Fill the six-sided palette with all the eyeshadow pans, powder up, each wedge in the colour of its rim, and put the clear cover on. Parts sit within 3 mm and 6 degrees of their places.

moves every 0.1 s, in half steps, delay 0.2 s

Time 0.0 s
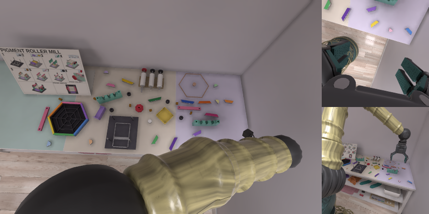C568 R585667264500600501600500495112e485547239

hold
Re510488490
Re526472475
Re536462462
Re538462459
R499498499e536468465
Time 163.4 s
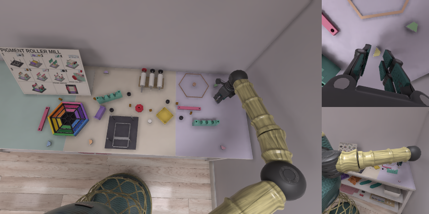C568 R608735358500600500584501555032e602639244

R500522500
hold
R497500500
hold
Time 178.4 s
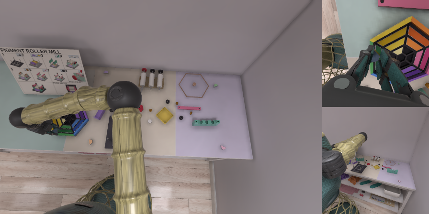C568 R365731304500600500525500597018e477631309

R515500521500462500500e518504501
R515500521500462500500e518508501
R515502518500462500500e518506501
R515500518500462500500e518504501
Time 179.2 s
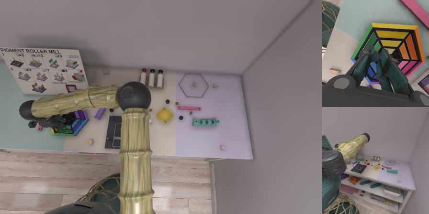C568 R372732313500600500469500595018e485633309

R515504518500462500500e516510501
R515504518501464501500e516510501
R514510517501464501500e514506500
R513512516500466500500e511506500
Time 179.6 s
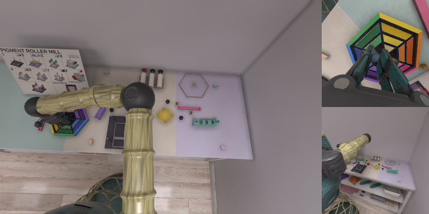C568 R375733317499600500444500583018e488634310

R510508516500468500500e508506500
R508510511500472500500e508508500
R507512507500476500500e504514501
R504510504500480500500
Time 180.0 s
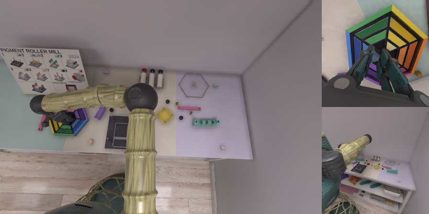C568 R377735320499600500426499567018e490636310

R503510503501484499500
R501512501501486499500
R501506501500488500500
R501504501
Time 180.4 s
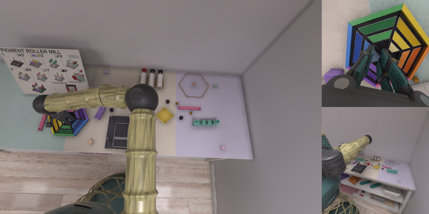C568 R378737321500600500418500557018e490637310

hold
hold
hold
R499510499
R499520499e497516500
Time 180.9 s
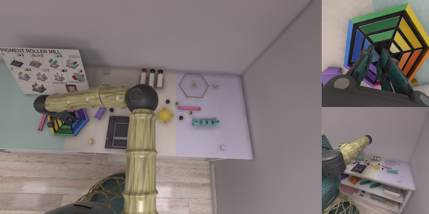C568 R378738321500600500416500554018e490638310

R499522499e500518500
R499516499500500500510
R500506500500500500506
hold
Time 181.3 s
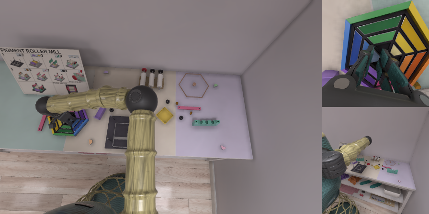C568 R378742321500600500416500554021e489640310

R500500500
hold
hold
R504472501
R513444504500502500508
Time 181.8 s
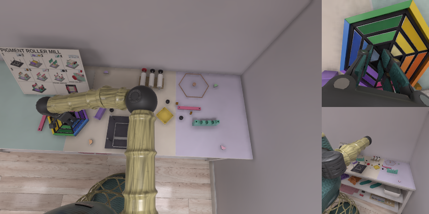C568 R378743321500600500416500554024e489641310

R540426511500504500500
R565426517500506500500e575452493
R586438524499508501500e589462490
R596456529497508500500e593470486
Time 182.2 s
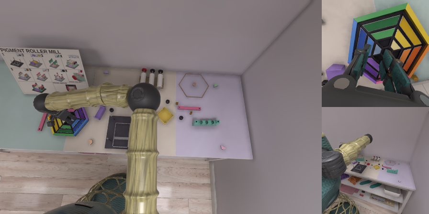C568 R384731323500600500417500556032e499631309

R603470530499506499500e595478482
R605474532500506500500e593478478
R606478530500508500500e591482475
R606484530499508499500e591490472
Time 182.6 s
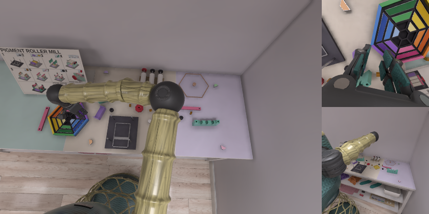C568 R405721329499600500420499560032e519625305

R606488530499506499500e584492471
R606492533501506499500e585492466
R606494533501506499500e581494465
R607494532499508499500e577496464
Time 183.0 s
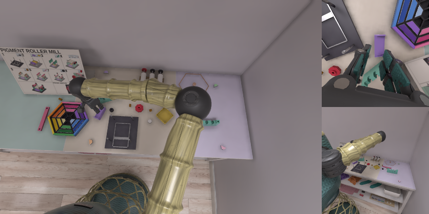C568 R428718335499600500424500565032e539623298

R607496532499508499500e572498462
R606500530500506500500e572502459
R606500530500506500500e567500459
R606500530501508499500e564504459
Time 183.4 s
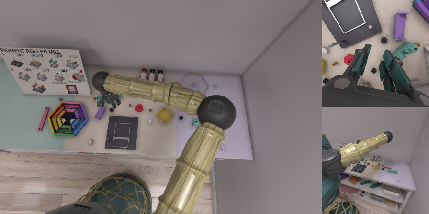C568 R451717342499600500427500568032e556623290

R606502533500508497500e557504461
R606504533499506499500e554506461
R607502532500506500500e553506459
R607502532501508499500e548504461
